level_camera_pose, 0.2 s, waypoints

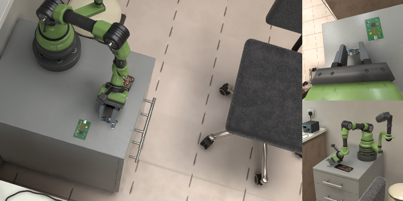R 8 1673 632, -22 65 -73, -96 0 29, 33. Camera 1709, 9 92 38, 100 -10 0
R502918408478565427404500529033

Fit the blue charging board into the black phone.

R502919408478565428404500530029
